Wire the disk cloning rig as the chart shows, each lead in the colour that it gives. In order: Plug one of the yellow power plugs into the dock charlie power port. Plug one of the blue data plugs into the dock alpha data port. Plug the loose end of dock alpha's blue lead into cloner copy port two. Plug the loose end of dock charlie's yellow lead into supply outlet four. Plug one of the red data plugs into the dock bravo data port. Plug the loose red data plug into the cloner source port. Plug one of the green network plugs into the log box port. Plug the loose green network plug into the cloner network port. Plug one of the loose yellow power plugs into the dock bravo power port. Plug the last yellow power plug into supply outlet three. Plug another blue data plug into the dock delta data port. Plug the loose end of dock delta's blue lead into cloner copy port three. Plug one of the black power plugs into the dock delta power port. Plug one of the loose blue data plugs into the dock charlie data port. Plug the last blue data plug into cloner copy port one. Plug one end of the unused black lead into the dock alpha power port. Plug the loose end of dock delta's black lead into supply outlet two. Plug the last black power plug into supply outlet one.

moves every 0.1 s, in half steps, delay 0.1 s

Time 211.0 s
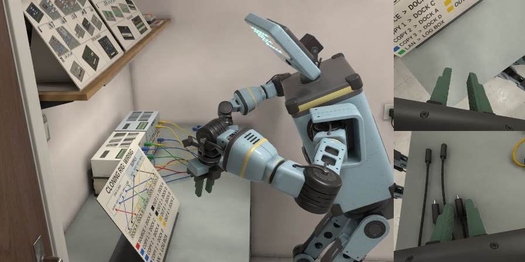C522 R522722732496573432400498504020e595660785 L494672553484596524582499557026e565642501

hold
R500500500500500500480
hold
hold
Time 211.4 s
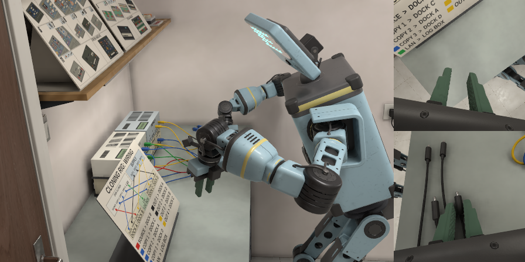C522 R522722732496573432400498504011e595659785 L494672553484596524582499557026e565642501

hold
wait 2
R500480500
R500458500
R495436504503504499500
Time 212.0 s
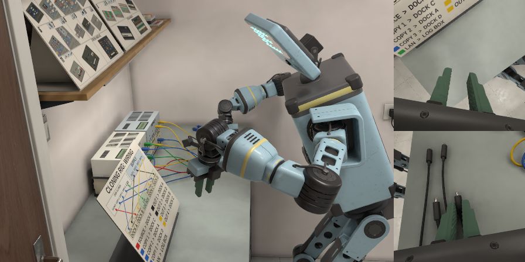C522 R522718732496573432400498504010e596658785 L494672553484596524582499557026e565642501

R487424508504510498500
R471426521508524496500
R455436534515538493500
R443448544516550491500e496476502
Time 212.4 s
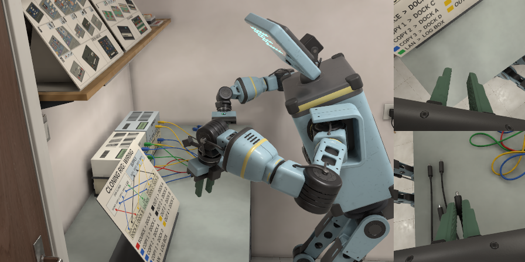C522 R516703736488577438402501521010e598653786 L494672553484596524582499557026e565642501

R438458547516556494500
R434464550515558496500
R434470550512560496500
R433472551508562498500
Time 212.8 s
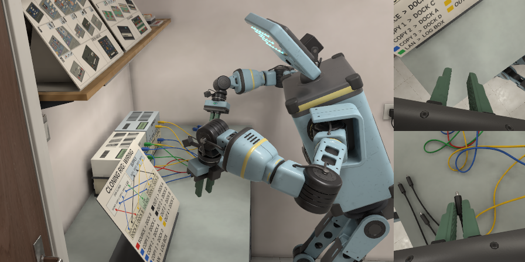C522 R503694747468583455419501559010e595650786 L494672553484596524582499557026e565642501

R434476554508562503500
R434478554505562506500
R435476552502562508500
R435478552500562510500
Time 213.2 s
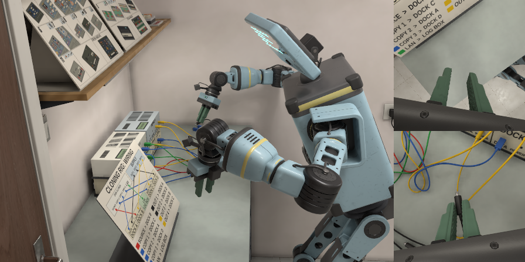C522 R489689758449583476454497589010e591650785 L494672553484596524582499557026e565642501

R433480551499562512500
R433486551497560515500e470500491
R433494549495558518500
R436516541495548518500
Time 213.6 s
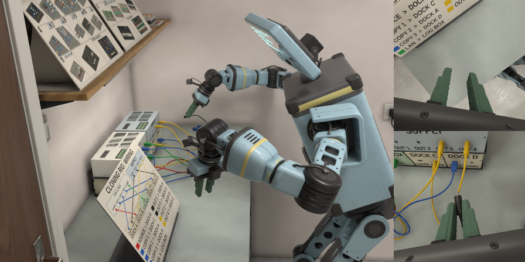C522 R474686769436576499496498600010e585651783 L494672553484596524582499557026e565642501

R439544529497536515500
R446564519499522509500
R454576510499510504500
R459576506
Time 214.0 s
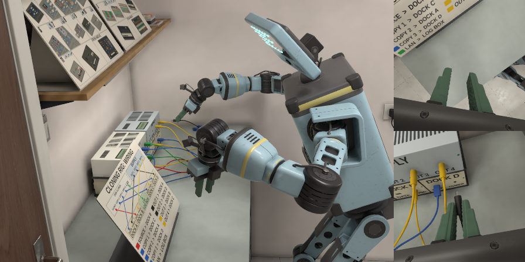C522 R462697774431572510514500599010e576657779 L494672553484596524582499557026e565642501

R463570504
R468560500e466520479
R471548497
R477530491
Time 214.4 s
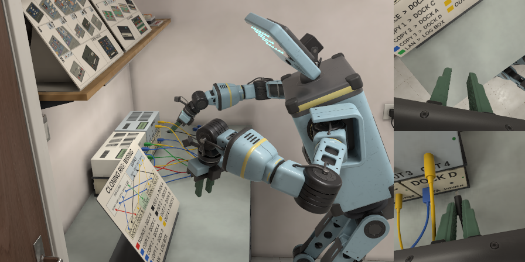C522 R455710774431572510514500599010e569662775 L494672553484596524582499557026e565643501

R485518490
R493508493
hold
hold
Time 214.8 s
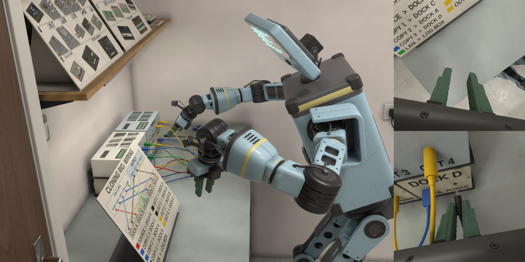C522 R453713773431572510514500599010e567663773 L494672553484596524582499557026e565642501

R500500500
R497500501
R489500502500502500500
R482500502
R481500504
R479500503
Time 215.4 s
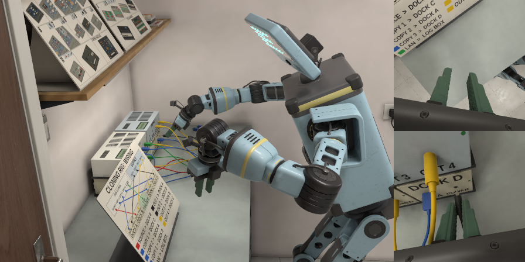C522 R450713773431572510515500599010e564664771 L494672553484596524582499557026e565642501

R479500503
R478500504
R475502505
R475502505
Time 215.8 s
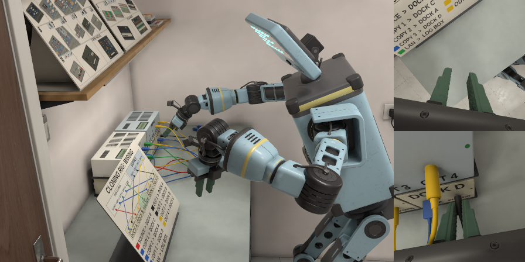C522 R447713774432572510515500599010e560664768 L495672553484596524582499557026e565642501

R481502504
hold
hold
R482502505
R491502503
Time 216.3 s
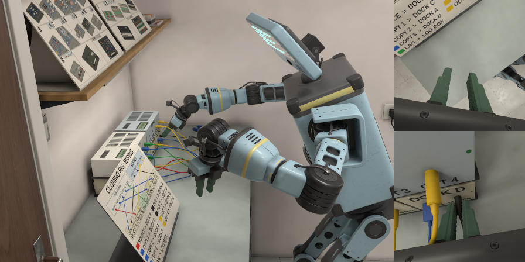C522 R447713774432573510515500599010e560664768 L495672553484596524582499557026e565642501

R499502502
R503502499
R503500499
R503500499
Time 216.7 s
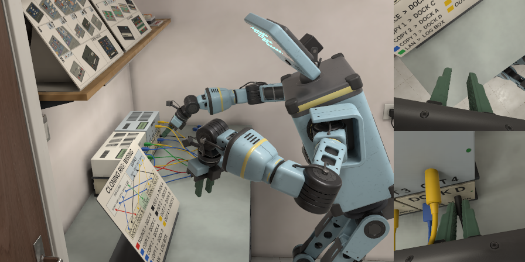C522 R447713774431572510515500599010e561664769 L494672553484596524582499557026e565642501

hold
hold
R494500501
R487500501
R486500503
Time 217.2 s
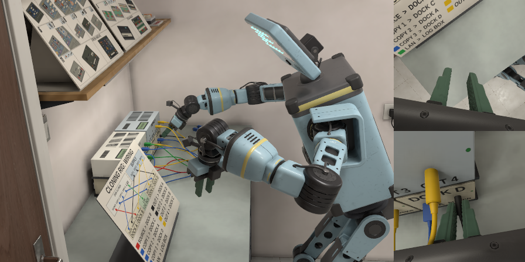C522 R447713774431572510515500599010e560664768 L495672553484596524582499557026e565642501

hold
R492500502
R496500502501500503518
hold
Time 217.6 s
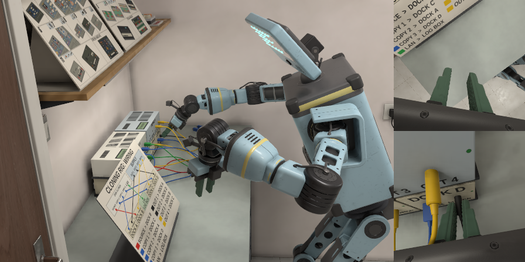C522 R447713774432572510515500599010e560664768 L494672553484596524582499557026e565642501

R497502501
hold
R504498501
R516484499
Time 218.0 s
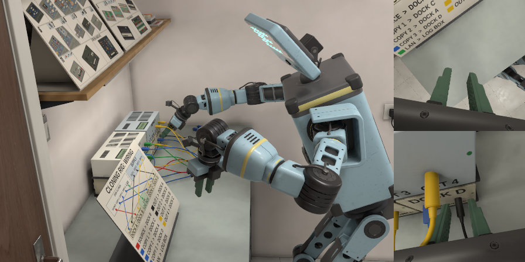C522 R447713774431572510515500599028e561664768 L494672553484596524582499557026e565642501

R529468496
R543452493e543472537
R554442491
R561438493
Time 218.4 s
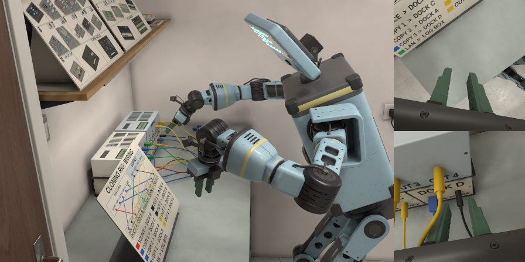C522 R455703772431571510515500599028e569659775 L494672553484596524582499557026e565642501

R564438495498502499497
R570440504497504498500
R574446516496508495495
R578466539495514489500
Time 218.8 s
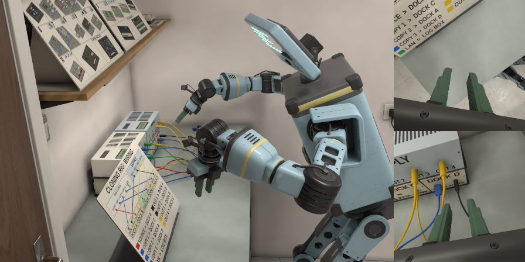C522 R470691773432573511518501598020e582654782 L494672553484596524582499557026e565642501

R579486559495522487492
R571512577494528484500
R558532588492530483496
R546548592494530484500
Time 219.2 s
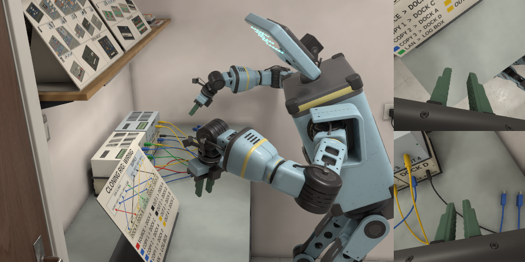C522 R485692788443580520536503593006e592651785 L494672553484596524582499557026e565642501

R538554589496530485494
R527556577496526488500e498502499
R516554562497520491500
R501546542499512494500
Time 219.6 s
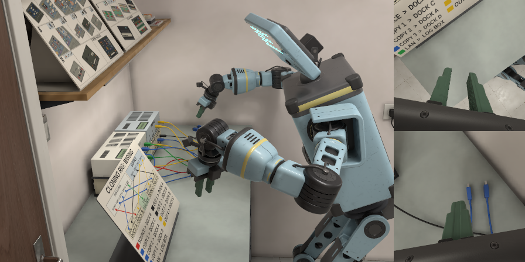C522 R491704805455585526553502585000e592652785 L494672553484596524582499557026e565642501

R490538522
R490522508
R498508503
hold
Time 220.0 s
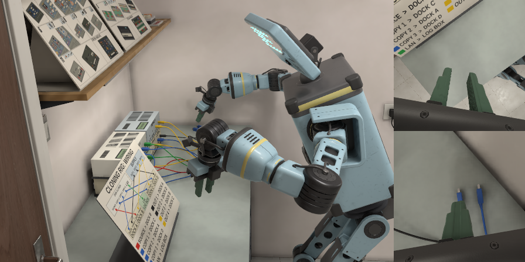C522 R490709808457586527555501584000e589654784 L494672553484596524582499557026e565642501

hold
R498510499502502501500
R499520497502504501500
R499528497501506498500
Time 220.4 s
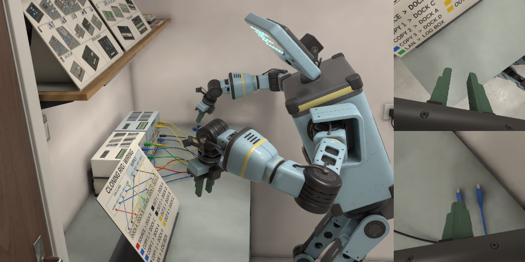C522 R490711808457586528556501583000e589654784 L494672553484596524582499557026e565642501

R501532498501506498500
R501530498500506500500
R500520500500504500521
R500510500
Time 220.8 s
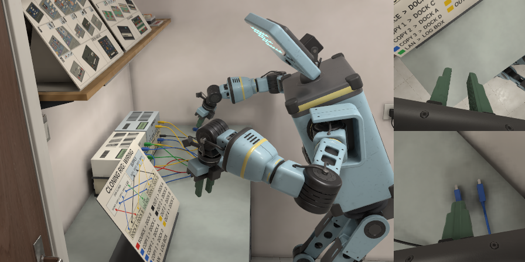C522 R490717808458586530559500580003e588656784 L494672553484596524582499557026e565642501

hold
hold
R499502502
R494512505
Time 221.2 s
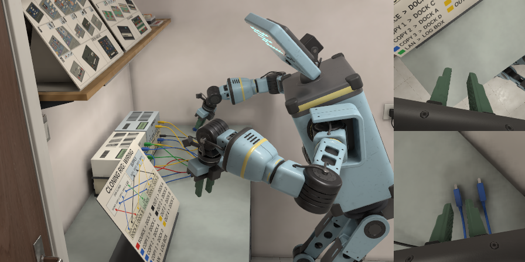C522 R490717808459586530559500580021e587657784 L494672553484596524582499557026e565642501

R488524507
R488526507
R493520507
R497510505
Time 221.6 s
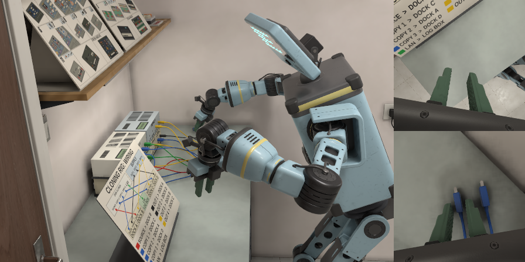C522 R488722809459586530559500580021e585658782 L494672553484596524582499557026e565642501

hold
R499504502500502500479
hold
hold
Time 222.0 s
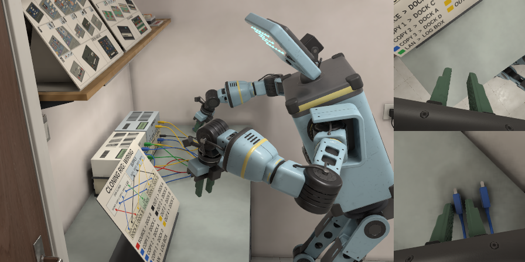C522 R487722809458586530560501580010e584659782 L494672553484596524582499557026e565642501

hold
hold
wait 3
R502484501
R503464495501496498500
